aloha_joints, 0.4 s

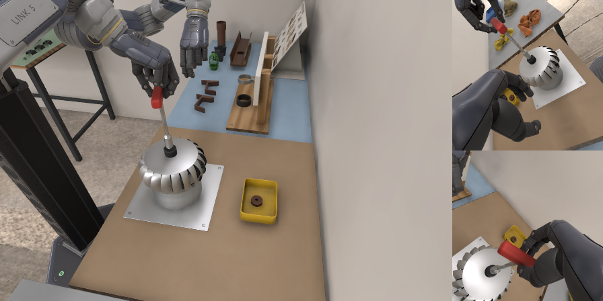R joints 2 108 -75 96 75 -88 64, 397 120 351, 2 -2 -100, 85 52 1, 16, tips 15 29 124, 24 61 125, 6 61 125, -10 43 56, -22 41 51. L joints 92 79 -61 102 118 -101 -52, 334 346 288, 0 0 -100, -34 94 0, 42, tips 15 -19 124, 24 -75 125, 6 -75 125, -10 -40 66, -21 -39 60. Torso joints 552. Base. Camera 768 -279 665, -33 65 -69, 89 45 0
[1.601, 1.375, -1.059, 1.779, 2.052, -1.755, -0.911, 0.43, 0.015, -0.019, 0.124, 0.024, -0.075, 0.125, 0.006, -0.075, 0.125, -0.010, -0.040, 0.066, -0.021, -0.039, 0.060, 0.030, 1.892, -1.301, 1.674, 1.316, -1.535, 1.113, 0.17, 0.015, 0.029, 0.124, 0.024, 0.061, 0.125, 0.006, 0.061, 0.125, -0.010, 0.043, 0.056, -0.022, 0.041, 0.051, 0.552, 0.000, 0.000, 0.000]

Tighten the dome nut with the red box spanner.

[1.600, 1.376, -1.059, 1.779, 2.053, -1.755, -0.910, 0.44, 0.015, -0.019, 0.124, 0.024, -0.075, 0.125, 0.006, -0.076, 0.125, -0.010, -0.040, 0.066, -0.021, -0.039, 0.059, 0.041, 1.890, -1.302, 1.707, 1.290, -1.525, 1.142, 0.22, 0.015, 0.026, 0.125, 0.023, 0.064, 0.125, 0.006, 0.064, 0.126, -0.010, 0.043, 0.056, -0.021, 0.041, 0.050, 0.551, 0.000, 0.000, 0.000]
